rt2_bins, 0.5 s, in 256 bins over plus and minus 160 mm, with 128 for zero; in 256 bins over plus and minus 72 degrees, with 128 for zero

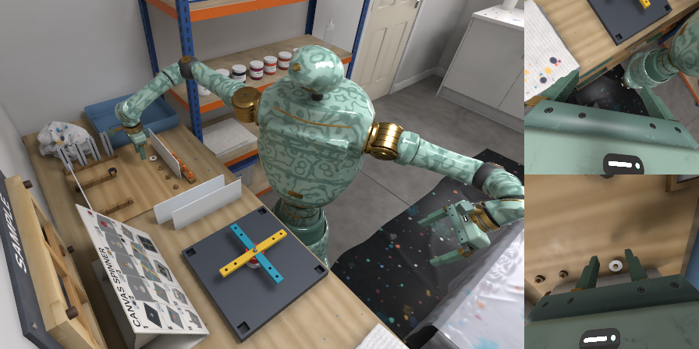R 220 -671 70, -1 0 -100, -47 -88 1, 46. L 361 411 274, 15 -54 -83, -96 -27 1, 110. Base. Camera 977 171 934, -68 -26 -68, -39 92 4

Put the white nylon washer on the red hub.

0 100 144 113 128 128 128 148 128 128 128 128 128 128 0 128 128 128
